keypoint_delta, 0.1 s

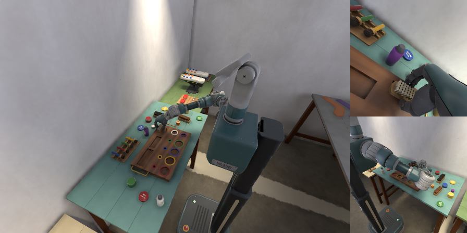R -83 906 935, -1 100 1, -91 -1 41, 29, tips 16 24 125, 25 67 126, 7 68 126, -10 43 56, -22 42 51. Base. Camera 1754, 2 64 76, 100 -3 0

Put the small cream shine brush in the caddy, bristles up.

R500498500504499498495499502t500498500i500503500m500502500r500500500l501499501 B500500500
